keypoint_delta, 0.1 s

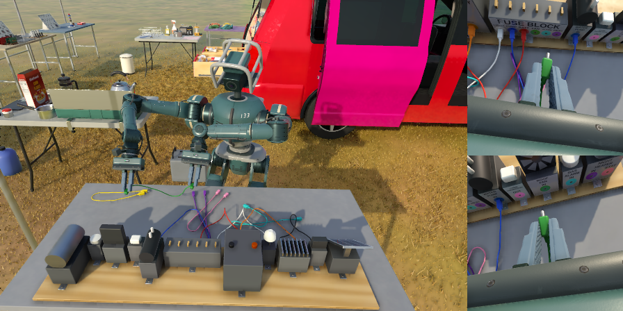R -401 696 873, -1 76 -65, -100 1 2, 12. L -144 669 883, -12 76 -64, -98 0 18, 12. Base. Camera 894, 1 52 85, 100 -2 0

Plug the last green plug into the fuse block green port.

R497540474489500500512500499 L503545471520500495497500501 B500500500
